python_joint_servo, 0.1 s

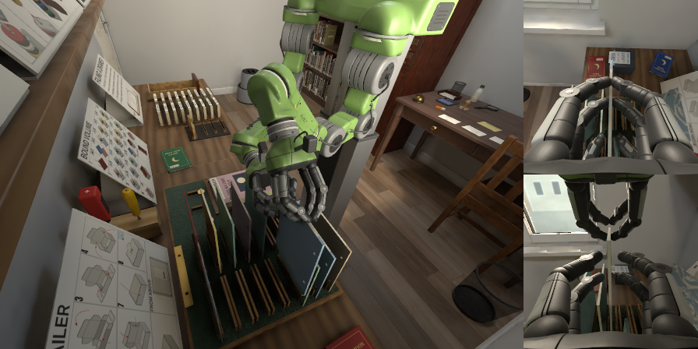R joints -45 15 43 42 93 -53 29, 447 418 291, 1 100 0, 100 -1 0, 20, tips 19 -18 147, 18 18 146, -18 18 146, -18 -18 147. L joints 17 -9 86 60 75 144 -103, 446 493 342, 0 72 -69, 100 0 0, 0, tips 18 7 146, 18 -7 146, -18 -9 147, -18 9 147. Torso joints 722. Base. Camera 655 717 695, -33 -67 -66, -91 40 5
right.servo_j([-0.784, 0.267, 0.756, 0.741, 1.630, -0.928, 0.508])
right.gripper.move(0.020)
right.move_thumb(0.019, -0.018, 0.147)
right.move_index(0.018, 0.018, 0.146)
right.move_middle(-0.018, 0.018, 0.146)
right.move_ring(-0.018, -0.018, 0.147)
left.servo_j([0.302, -0.155, 1.503, 1.045, 1.315, 2.520, -1.801])
left.gripper.move(0.000)
left.move_thumb(0.018, 0.007, 0.146)
left.move_index(0.018, -0.007, 0.146)
left.move_middle(-0.018, -0.009, 0.147)
left.move_ring(-0.018, 0.009, 0.147)
torso.move(0.722)
base.move(0.000, 0.000, 0.000)

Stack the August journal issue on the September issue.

left.servo_j([0.302, -0.156, 1.505, 1.044, 1.314, 2.521, -1.802])
left.move_thumb(0.018, 0.005, 0.145)
left.move_index(0.018, -0.003, 0.144)
left.move_middle(-0.018, -0.002, 0.144)
left.move_ring(-0.018, 0.002, 0.144)
